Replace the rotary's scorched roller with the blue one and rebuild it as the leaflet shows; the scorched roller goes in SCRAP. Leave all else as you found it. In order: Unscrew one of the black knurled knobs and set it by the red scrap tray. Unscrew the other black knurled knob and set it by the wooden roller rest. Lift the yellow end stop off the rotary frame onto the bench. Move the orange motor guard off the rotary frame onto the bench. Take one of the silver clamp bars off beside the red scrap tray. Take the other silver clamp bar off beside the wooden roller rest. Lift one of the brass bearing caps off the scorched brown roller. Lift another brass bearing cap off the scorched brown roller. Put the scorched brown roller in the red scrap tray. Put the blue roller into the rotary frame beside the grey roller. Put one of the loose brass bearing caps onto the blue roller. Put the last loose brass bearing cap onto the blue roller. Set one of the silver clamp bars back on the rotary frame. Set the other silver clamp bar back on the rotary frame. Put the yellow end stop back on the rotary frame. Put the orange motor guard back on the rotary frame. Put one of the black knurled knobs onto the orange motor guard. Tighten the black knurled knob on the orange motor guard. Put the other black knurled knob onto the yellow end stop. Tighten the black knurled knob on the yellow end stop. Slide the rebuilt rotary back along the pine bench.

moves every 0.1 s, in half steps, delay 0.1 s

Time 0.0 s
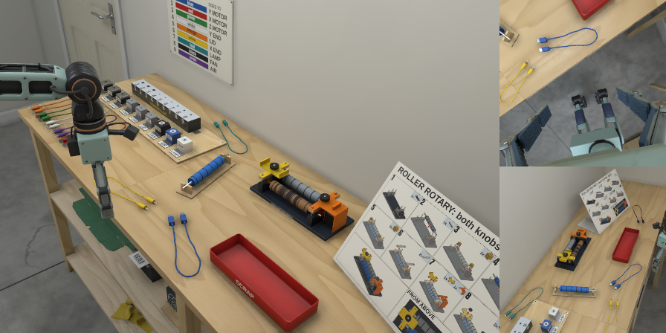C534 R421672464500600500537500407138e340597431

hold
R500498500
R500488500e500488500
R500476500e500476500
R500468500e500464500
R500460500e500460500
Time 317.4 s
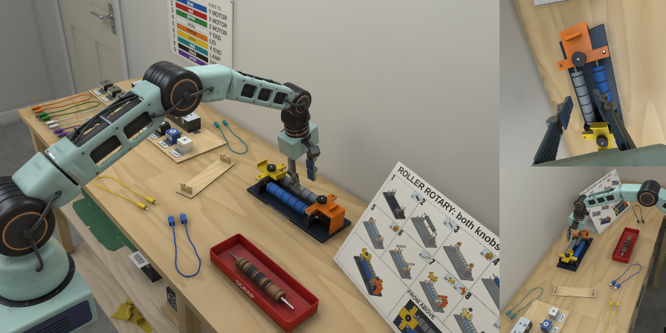C534 R541698525518597517427525436055e464600460

R440430449490500510500
R429446441488500514500
R424456438488500514500
R422456434488500514500
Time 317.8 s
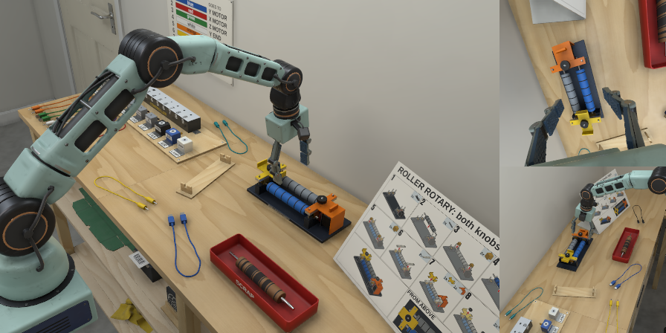C534 R529682514513599512426517435090e456583454

R425458436486500513500e466448464
R431462442486500513500e470458467
R444470454489500512500e474468477
R460478467493500510500
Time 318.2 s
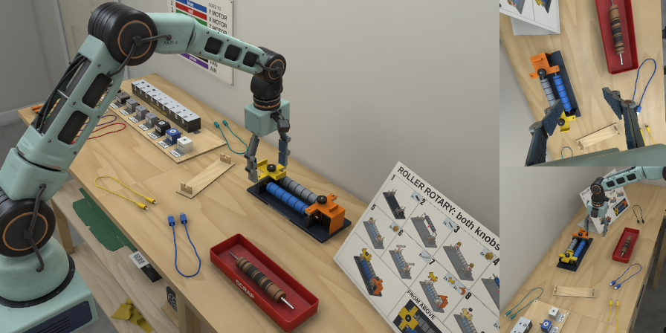C534 R513673500505600504425506434090e447570446

R478490482495500507500
hold
hold
hold
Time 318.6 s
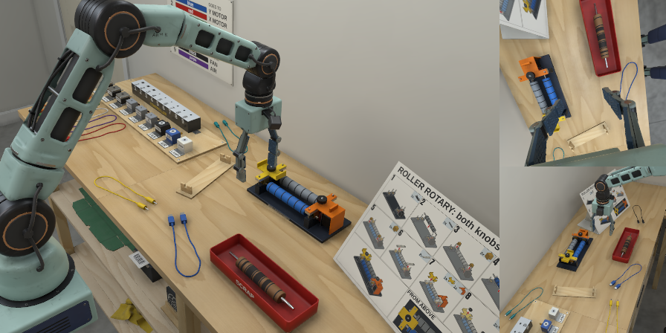C534 R508670496501600501425501434090e445567444

hold
hold
hold
hold
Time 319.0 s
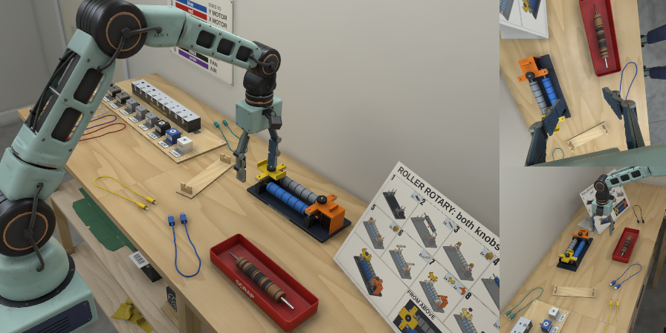C534 R508670496500600500425500434090e445567444

hold
hold
hold
hold
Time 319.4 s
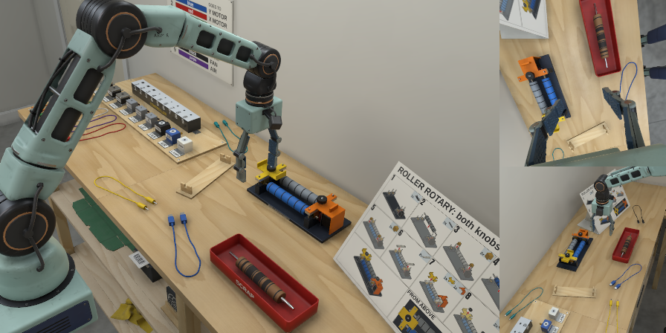C534 R508670496500600500425500434090e445567444

done
